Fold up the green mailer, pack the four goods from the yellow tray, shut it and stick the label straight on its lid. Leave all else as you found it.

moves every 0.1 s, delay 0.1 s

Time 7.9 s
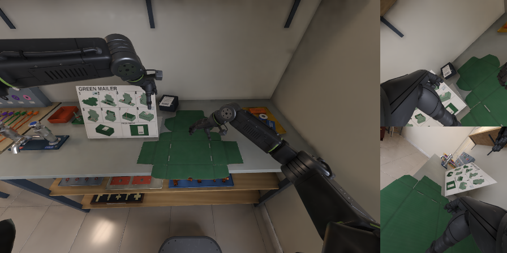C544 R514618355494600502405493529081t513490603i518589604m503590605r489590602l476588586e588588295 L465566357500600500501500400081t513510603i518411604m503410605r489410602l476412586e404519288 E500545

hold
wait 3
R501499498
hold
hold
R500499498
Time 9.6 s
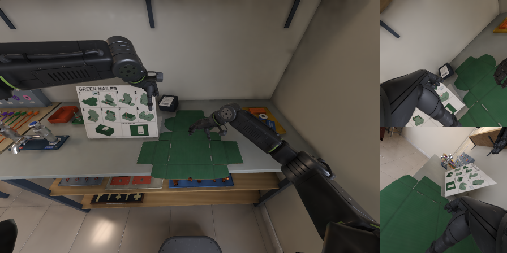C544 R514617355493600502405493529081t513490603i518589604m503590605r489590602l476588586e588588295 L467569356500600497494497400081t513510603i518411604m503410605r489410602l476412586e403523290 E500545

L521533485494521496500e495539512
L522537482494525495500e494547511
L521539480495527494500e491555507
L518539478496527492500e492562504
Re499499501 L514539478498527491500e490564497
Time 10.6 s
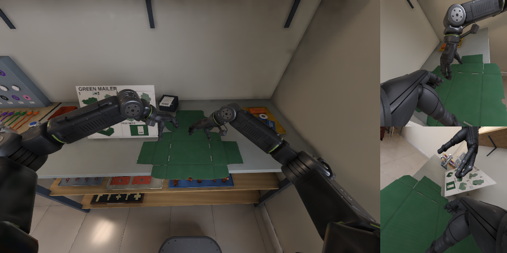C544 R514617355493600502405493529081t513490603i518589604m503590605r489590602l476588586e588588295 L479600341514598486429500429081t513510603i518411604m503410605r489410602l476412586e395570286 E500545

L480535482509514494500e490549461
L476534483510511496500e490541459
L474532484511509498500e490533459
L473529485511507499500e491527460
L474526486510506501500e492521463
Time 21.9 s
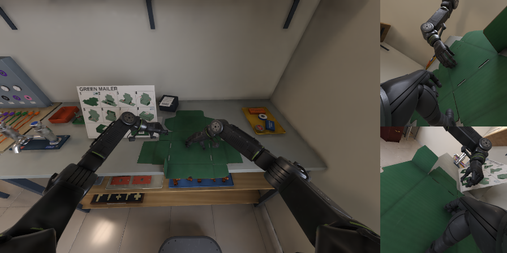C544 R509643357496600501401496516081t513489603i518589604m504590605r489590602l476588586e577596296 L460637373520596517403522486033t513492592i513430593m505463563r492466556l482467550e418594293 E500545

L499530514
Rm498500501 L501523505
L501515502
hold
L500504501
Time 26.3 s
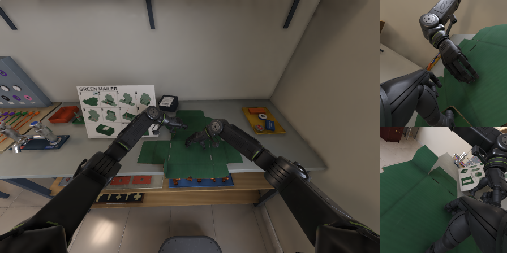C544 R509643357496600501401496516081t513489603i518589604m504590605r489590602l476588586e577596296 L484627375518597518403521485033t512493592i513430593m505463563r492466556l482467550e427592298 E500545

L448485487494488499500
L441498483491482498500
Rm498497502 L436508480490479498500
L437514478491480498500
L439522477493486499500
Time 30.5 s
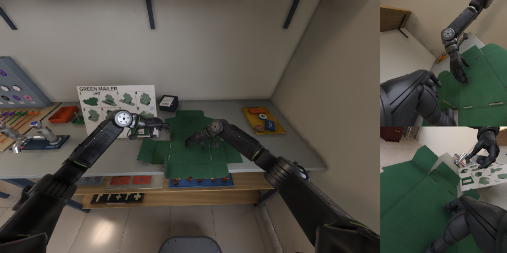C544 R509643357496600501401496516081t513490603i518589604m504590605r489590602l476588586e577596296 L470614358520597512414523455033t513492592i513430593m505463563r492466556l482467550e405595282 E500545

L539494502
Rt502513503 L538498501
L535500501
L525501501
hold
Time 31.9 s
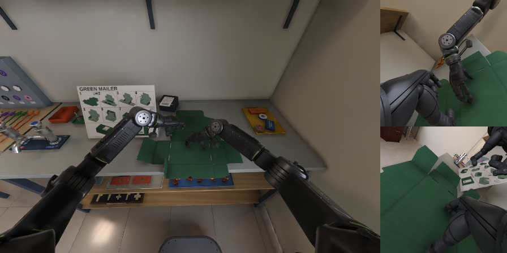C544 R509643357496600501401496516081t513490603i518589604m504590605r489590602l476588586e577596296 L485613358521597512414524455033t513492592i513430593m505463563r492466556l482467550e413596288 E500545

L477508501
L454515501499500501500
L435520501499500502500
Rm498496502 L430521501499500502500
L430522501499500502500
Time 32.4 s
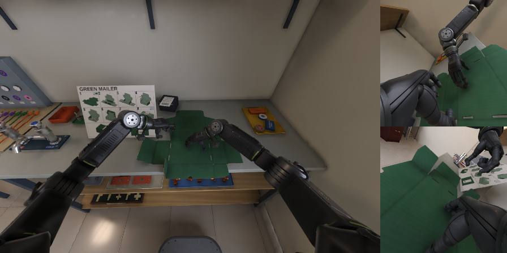C544 R509643357496600501401496516081t513489603i518589604m503590605r489590602l476588586e577596296 L467618358519597511414522455033t513492592i513430593m505463563r492466556l482467550e404595281 E500545

L430522501499500502500
Rm499496502 L431523501499500502500
Rt502513503 L435525502499500502500
L454536502499500502500
L475546502
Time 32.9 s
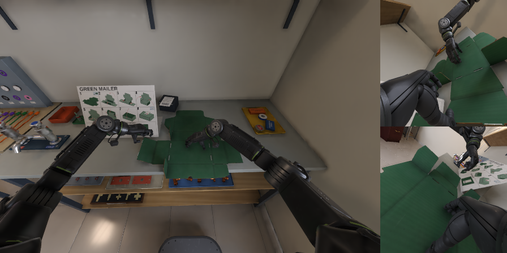C544 R509643357496600501401496516081t512489603i518589604m503590605r489590602l476588586e577596296 L439629358518598510413520455033t513492592i513430593m505463563r492466556l482467550e397594274 E500545

L492550501
L500545501
L501532501
L502520501
hold
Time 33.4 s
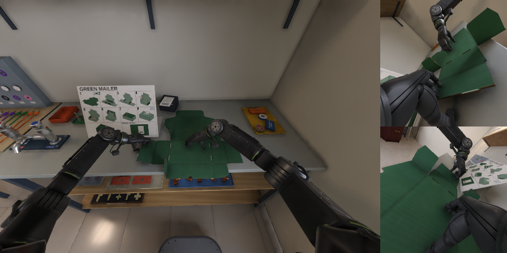C544 R509643357496600501401496516081t513489603i518589604m503590605r489590602l476588586e577596296 L437645358517598510413519455033t513492592i513430593m505463562r492466556l482467550e401599273 E500545

L501505501
hold
Li499500500
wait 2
Rm500496501 L505504502t500501501
Rt503513503 L508504502
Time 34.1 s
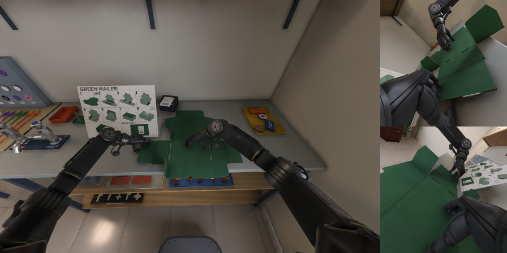C544 R509643357496600502401496516081t512489603i518589604m503590605r489590602l476588586e577596297 L437645358516598510413519454033t512491591i512429593m505463562r492466556l482467550e401599274 E500545

L511504502
L512503502t501501501
Rm500497502 L510498501e499498501
L507492501
L505487501t502502501
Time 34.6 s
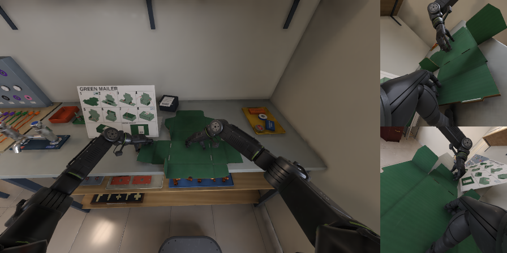C544 R509643357497600501401496516081t513489603i518589604m503590605r489590602l476588586e577596296 L441645358516598510413518454033t512492592i512429593m505463562r492466556l482467550e401599274 E500545

L505483501t501500500
Rt502514503 L507481501
L508480501
Rt502513503 L512480501
Rt502512503 L516480501
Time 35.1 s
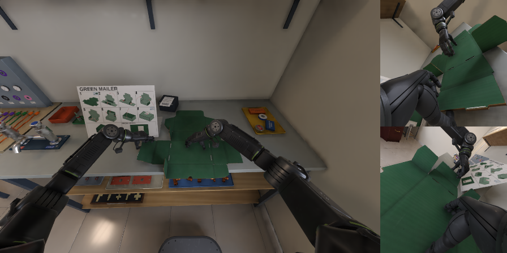C544 R509643357497600501401496516081t513489603i518589604m504590605r489590602l476588586e577596296 L443637358516598510413519454034t513493592i512429593m505463562r492466556l482467550e399597274 E500545

L522481502t499500500
Rt502511503 L527481502
Rt502510503 L527481501500500498500
Rt502510502m499497502 L524479501501500497500t500499500
L520476501502500496500t500499499
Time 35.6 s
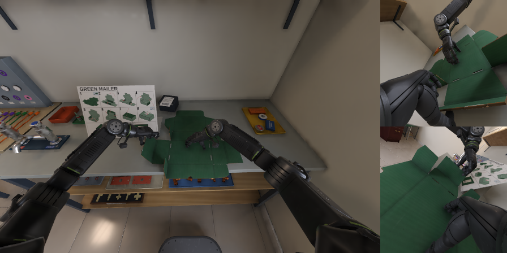C544 R509643357496600501401496516081t513489603i518589604m504589605r489590602l476588586e577596296 L453629358517598510413520454034t512493592i512429593m505463562r492466556l482467550e401596276 E500545

L520473501t501499499
Rt502510502 L524472501501500498500
Rt501509502 L530474501
Rt501508502 L536478501t501499500
L540483501
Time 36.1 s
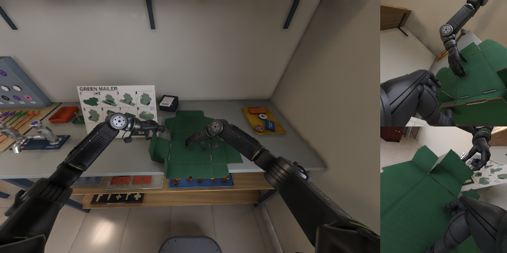C544 R509643357496600501401496516081t513489603i518589604m504590605r489590602l476588586e577596296 L463617358520597512414524455033t512492592i512429593m505463562r492466556l482467550e403595280 E500545

L542488501
L543492501
Rt501507502 L543497501
Rm499498502 L539500501
Rt501507501 L527502501
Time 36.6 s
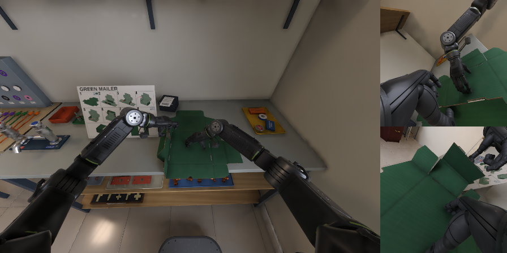C544 R509643357496600501401496516081t513488603i518589604m503589605r489590602l476588586e577596296 L481613358520597512414523455033t513492592i512429593m505463562r492466556l482467550e411596287 E500545

hold
Rt501507501m499498502
Rt501506501
Rt501505501
Rt501504500 Lt500501500
hold
Rt501505501 L499495502
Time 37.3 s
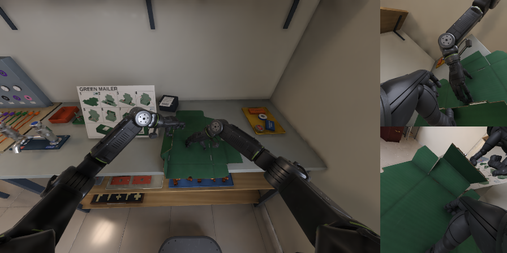C544 R509643357496600501401496516081t513488602i518589604m504590606r489590602l476588586e577596296 L486613358520597512414524455033t513492592i512429593m505463562r492466556l482467550e413596288 E500545

L496485502
R502506498499501500500 L495478501
R503490498499502500500 L496477499499502502500t501500501
R505473497499503501500t501505501m499497501 L502487494497506506500
R506458496500504501500 L513502486495512512500t500499500e505482517
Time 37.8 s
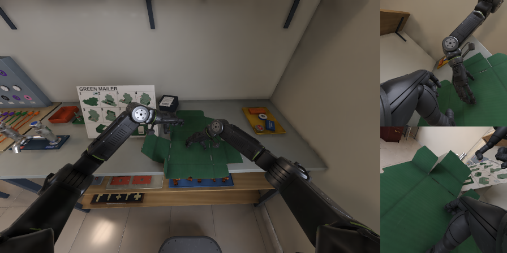C544 R510642356496600501402496517081t513492603i518589604m503589607r489590602l476588586e579595294 L484606357519598511413522456034t513492592i512429593m505463562r492466556l482467550e412593289 E500545

R513455489500505502500t500499501m500501499 L516511482494513513500e506482516
R523464481501507503500t500497501m501502499 L512510487t499500500e505486512
R534478474501509504500t499497500m501502499
R543488468502510505500 L501502498
R549495463501511506500t500499500e556496454 L500500499
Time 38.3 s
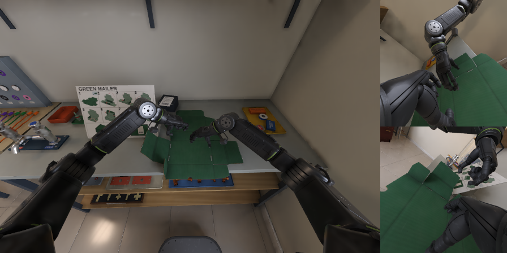C544 R518627350493600503404492527081t513490603i518589604m503589606r489590602l476588586e595593286 L488609352508600503406508466033t512492592i512429593m505463562r492466556l482467550e413588293 E500545

R552497461502511506500
R552497460501512506500
R552498460502512506500
R542498467501509505500
R526499479
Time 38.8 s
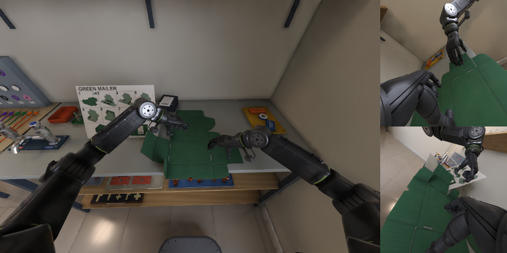C544 R540625334484598508411482543081t513489603i518589604m503589606r489590602l476588586e617586263 L488609352508600503406508466033t512492592i512429593m505463562r492466556l482467550e413588293 E500545

R510500491500502501500
hold
hold
hold
hold
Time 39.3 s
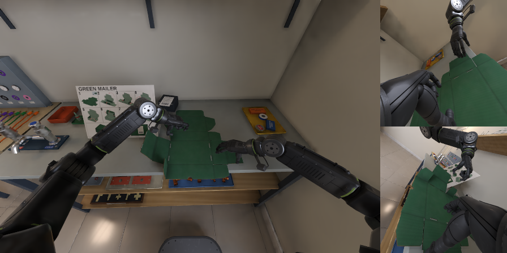C544 R544625330483598509413481545081t513489603i518589604m503589606r489590602l476588586e620584260 L488609352508600503406508466033t512492592i512429593m505463562r492466556l482467550e413588293 E500545

hold
L499499498
L499499497
L500499496
L500499497
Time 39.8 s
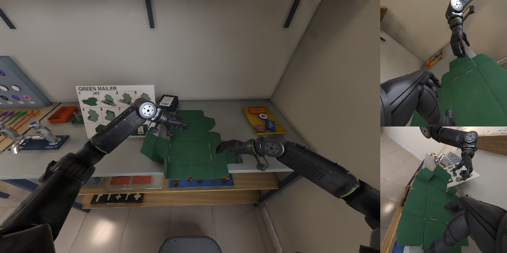C544 R544625330483598509413481545081t513489603i518589604m503589606r489590602l476588586e620584260 L488609352508600503406508466033t512492592i512429593m505463562r492466556l482467550e413588293 E500545

hold
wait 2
Lt501501502i500498503m500500503
Lt501505508i501492509m499497517r500503508l500500502
Lt503512511i503486511m498479536r499496529l501501519
Lt500516508i504485507m499459538r497468545l498483538
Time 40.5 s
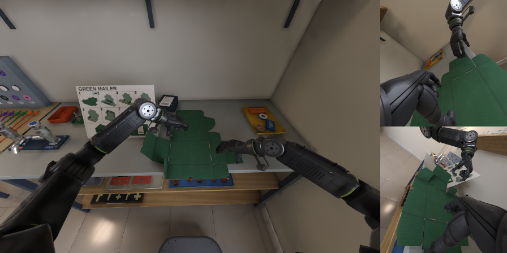C544 R544625330483598509413481545081t513489603i518589604m503589606r489590602l476588586e620584260 L488609352508600503406508466045t514498600i513420602m504460581r492469566l482469555e413588293 E500545

Lt501512503i505492502m499452524r496444536l493454535
Lt498506500i503497500m500470508r497449517l493449518
Lt499503500m500483500r501475502l495462499
Lr502489498l500483494
Ll501493496
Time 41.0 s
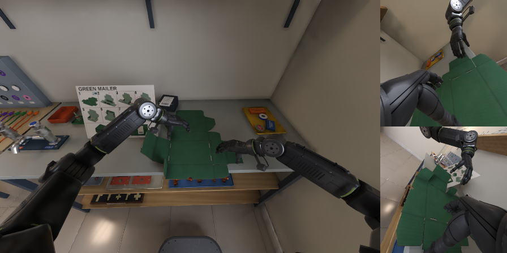C544 R544625330483598509413481545081t513489603i518589604m503589606r489590602l476588586e619584260 L488609352508600503406508466081t513511603i518411604m503412605r489414603l475415587e413588293 E500545

hold
Ri499500500m500496500r500499500 Lr500499500
Ri498500500m500478497r500485501l500495502
Ri496500500m501456481r500459492l503472506
Ri496500500m501456465r502447467l506450491
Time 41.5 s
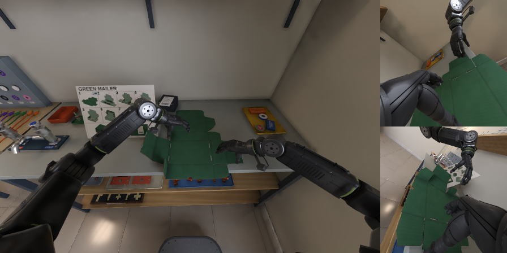C544 R544625330483598509413481545075t513489603i516589604m504565601r489572603l477579589e620584260 L488609352508600503406508466081t513511603i518411604m503411605r490410602l477414587e413588293 E500545

Rm501472462r502462457l506452467
Rm501490475r502485463l502473462
Rl501495473
Rl500501492
Rm500499499r500500498l501500498
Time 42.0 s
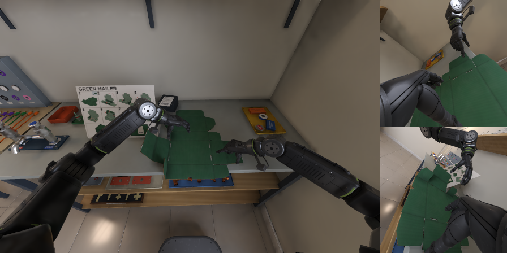C544 R544625330483598509413481545060t513489603i513588604m505537563r492534556l482532552e619584260 L488609352508600503406508466081t513511603i518411604m503411605r490410602l477414587e413588293 E500545

Rl501500498
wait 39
Ri500499500 L500502499500501500500
R500503499t500506501i500494501 L503518500500503501500e501497502
R500508499t500509499i500489494 L507536502500506502500e506501503
R500511499t500512495i500490491 L509549503500509503500
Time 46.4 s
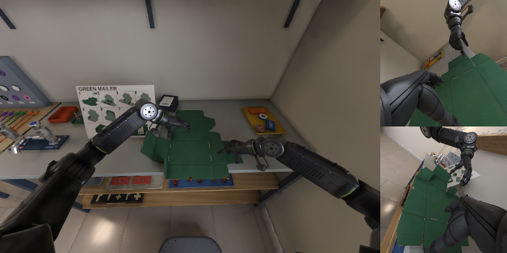C544 R544627331483598509413481545051t513495604i513580606m505536563r492534556l482532550e619584260 L489614352507600503405507469081t513511603i518411604m503411605r490410602l477413586e413588293 E500545

R499512499t500513488i500493488 L510554503499510503500
R499512499t500511494i500497498 L510555503499510503500
R499513499t500514497i501489499m500500498r500500498l500500498 L510553502500509502500
R500513499t500501497i500498496m500500499r500501500l500501500 L507544501500506502500
R500512499t500506498i501494498r500500499l500500499 L503533500
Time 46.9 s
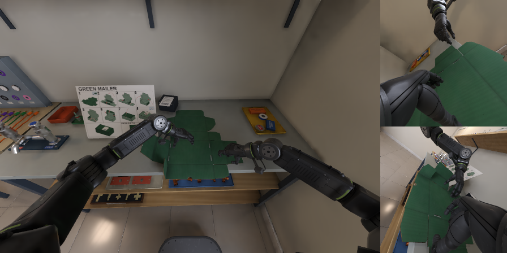C544 R544632330483598509413481545026t513513596i514566596m505536561r492534554l482533549e618587260 L493637354503600501402503482081t513511603i518411604m503411605r490410602l477413586e422594294 E500545

R499512499500500500500t500513496i501488496m500500498r500500498l500500498 L500521499
R499512499t499497499i499504499m500500501r500500501l500500501 L499514499
R499512499t500501499i500497496m500500499r499500500l500501500 L499509499
R499512499t500490498i499510498m500500502r500500502l500500501 L500508499
R499512499t500493499i499506499 L499510499
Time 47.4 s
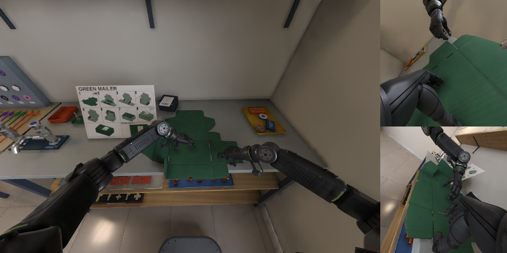C544 R544638331483598509413481545023t513514593i513564592m505536561r491534555l482533549e617589260 L494643354503600501402503483081t513511603i518411604m504411605r490410602l477413586e424596293 E500545

R500513500 L499512499500500500500
R500513501 L499512499t500498501m500499501
R500512501
R499508501 L498512499m500498501
Lt500496501m500497501
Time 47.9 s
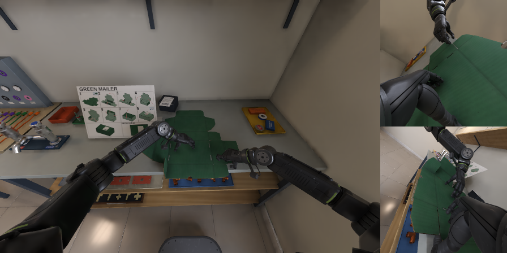C544 R544643332483598509413481545033t513508592i512570592m505536563r492534555l482533550e616591261 L494643355504600502402504483081t513513602i518411604m504412604r490410602l477413586e425596294 E500545

hold
Lt500495502
Lt500494502m499496501
hold
Lt500493502m499496502
Lm499496502
R499501503 Lt500493502
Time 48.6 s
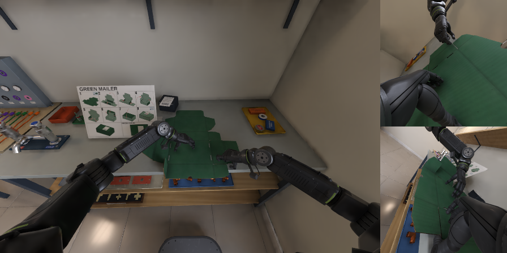C544 R544643332483598509413481545033t513508592i512571592m505536563r492534555l482533550e616591261 L494643355504600502402504483081t513512603i518411604m504411605r490410602l477413586e425596294 E500545

Lm499496501
Lt500493502
hold
Lt499492502m499495500
hold
hold
Lt500491502m498495500
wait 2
Lt500492502
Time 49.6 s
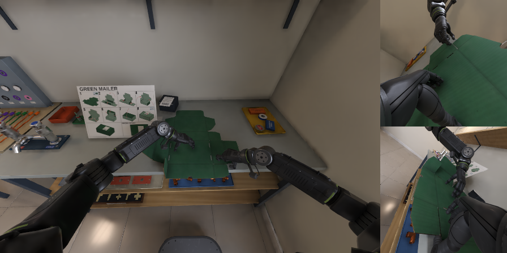C544 R544643332483598509413481545033t513508592i512571592m505536563r492534555l482533550e616592261 L494643355503600502402504483081t513511603i518411604m503410606r490410602l477413586e425596295 E500545

Lt500493501
Lt499494501
Lt499495500m498496499
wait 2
Lt500494501m499496500
R500501502 Lt500494502
R500503502
R499505501 Lm499497501
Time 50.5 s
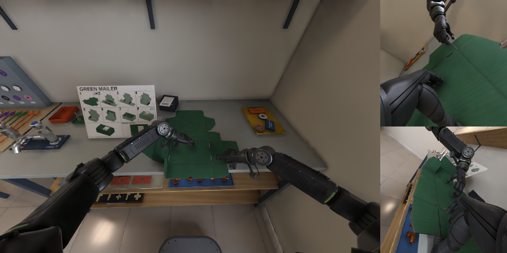C544 R544643332483598509413481545033t513508592i512571592m505536563r492534555l482533550e615592261 L494643355503600502402503483081t513512602i518411604m503410604r490410602l477413586e425596295 E500545

R499507501
R499508501 Lt499494501
R496506501
R494504501 Lm498495501
R491503501
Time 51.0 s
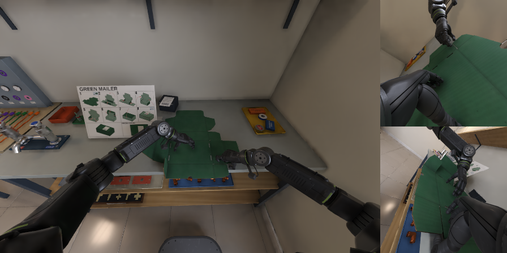C544 R544645332483598509413481545033t512508592i512571592m505536563r492534555l482533550e614593262 L494643355503600502402503483081t512512602i518411604m503410605r490410602l477413586e425596295 E500545

R490502501 Lt500494502
R492498501
R493493501t502501501 Lm499496500
R493488501t503502500 Lt500494501
R492484501t504503499
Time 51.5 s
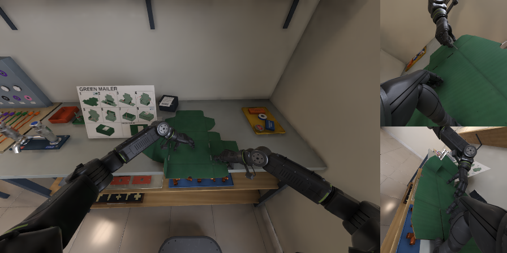C544 R541644332483598509413481545036t510505593i512571592m505536563r492534555l482533550e614593263 L493643355504600502402504483081t512513602i518411604m503412606r490410602l477413586e424596294 E500545

R490482501t505505499
R488480502t506506498
R484480502t507507498 Lm499495500
R479480501
R472483501t507508497
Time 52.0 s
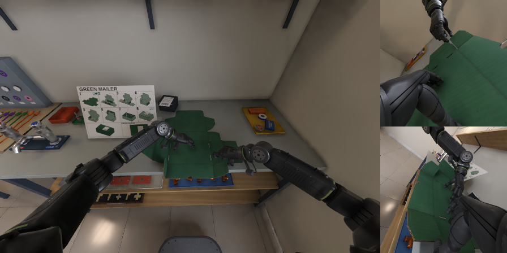C544 R538635332484598509413482545037t510504593i512571592m505536563r492534555l482533550e614591265 L493643355504600502402504483081t512512602i518411604m503411605r490410602l477413586e424596295 E500545

R466488501t507508498 Lm499494500
R462494501t506508498 Lt503493502
R458502501 Lt504493502m500497501
R458512501t504503500 Lt505493502m501499501
R461518502t502497502 Lt506493502m502500501
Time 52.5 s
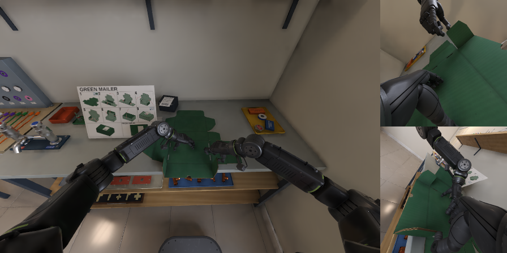C544 R525629332484598508412482545024t516516589i512571592m505536563r492534555l482533550e607597272 L493643356503600502402503483081t509512602i518411604m502406605r490410602l477413586e425596295 E500545

R467518502t500496502 Lt506494502m501501501
R471520500t499496501 Lm500503501
R477526500t498496501 Lt505494502
R483529500t497496501 Lt505494501m499504501
R490523500
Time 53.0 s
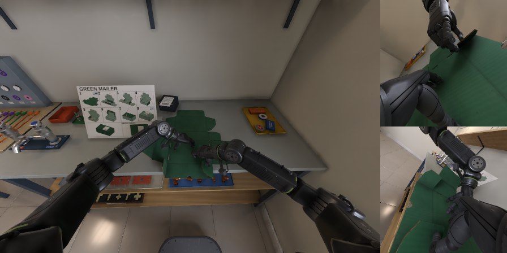C544 R512638332483598508413481545031t516509591i512571592m505536563r492534555l482533550e598604273 L494643355503600502402503483081t511513602i518411604m504407605r490410602l477413586e425596295 E500545

R495513500t497498501 Lt506494501m499505501
hold
Lm500507502
Rt498499501 Lt507494502
Lm500508502
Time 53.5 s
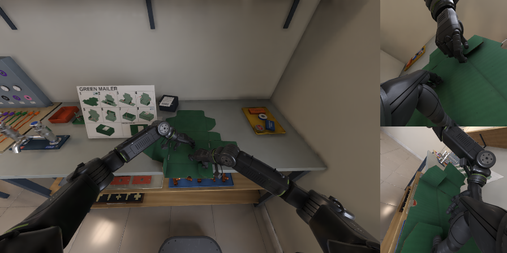C544 R510643332483598509413481545033t513507592i512571592m505536563r492534555l482533550e596605273 L494643355503600502401503483081t511514601i518411604m503407604r490410602l477413586e425596295 E500545

Lm500509502
R503496501 Lt508493502
R508483501 Lt508492503m500509503
R514469501 Lt508492502m500510503
R520461501t499500500 Lt508492502
R525460503 Lm499510503
R529463506t501501499 Lt508492502m499511503
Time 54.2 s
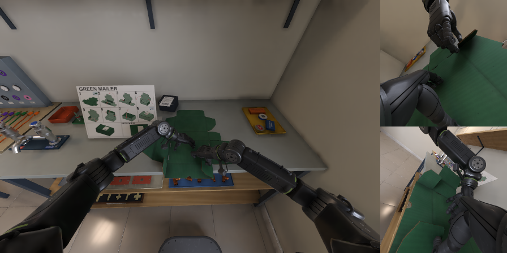C544 R515633332483598509413481545034t511507593i512571592m505536563r492534555l482533550e602600273 L494643355503600502401503483081t512513602i518411604m504408605r490410602l477413586e425596294 E500545

R533470514 Lm499512503
R537482526
R539493538 Lm500513503
R540502546
R536508551 Lt509493502m500514503
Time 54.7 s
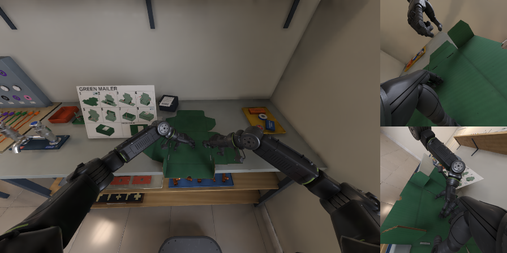C544 R530623341483598509413481545033t512508592i512571592m505536563r492534555l482533550e607592275 L494643355503600502401504484081t512513602i518411604m503408605r490410602l477413586e425596294 E500545

R531513553
R524519555
R517525556 Lm499514502
R511530556 Lm499515502
R508532554
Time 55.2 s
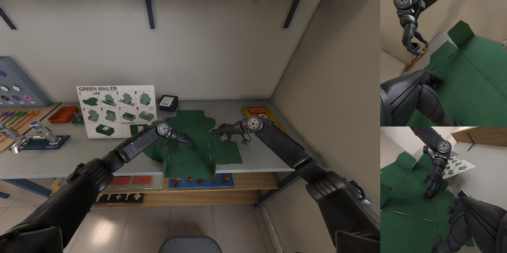C544 R542630365482598508413480545033t512508592i512571592m505536563r492534555l482533550e596593286 L494643355504600502401504484081t512514602i518411604m503409605r490410602l477413586e425596294 E500545

R505533544
R502533527 Lt508493502
R500529512
R499522504 Lm499515502
R498513501
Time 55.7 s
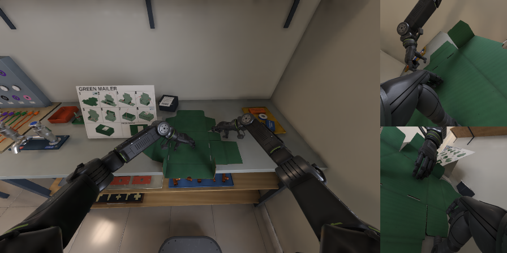C544 R544643378482598508413480545033t512508592i512571592m505536563r492534555l482533550e583593295 L494643355504600502401504484081t513514602i518411604m503409605r490410602l477413586e425596294 E500545

R499507500 Lm500516502
hold
Rt500500501 Lt508493501
hold
hold
